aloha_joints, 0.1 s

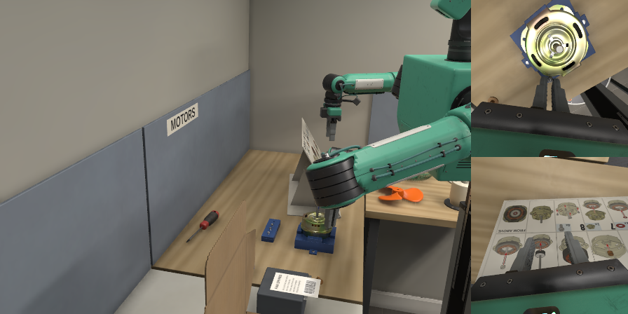R joints 106 118 -110 136 -99 91 -161, 267 -510 1072, 0 1 -100, 0 100 1, 50. L joints 75 16 -108 120 -118 76 -131, 359 -27 935, 5 -8 -100, -87 -48 -1, 8. Torso joints 767. Base. Camera 660 1187 1563, -1 -95 -32, -100 1 0
[1.309, 0.273, -1.878, 2.093, -2.062, 1.326, -2.291, 0.07, 1.851, 2.058, -1.912, 2.372, -1.723, 1.596, -2.810, 0.45, 0.767, 0.000, 0.000, 0.000]

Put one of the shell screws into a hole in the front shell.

[1.294, 0.293, -1.889, 2.106, -2.113, 1.299, -2.283, 0.06, 1.851, 2.058, -1.912, 2.372, -1.724, 1.596, -2.810, 0.45, 0.767, 0.000, 0.000, 0.000]
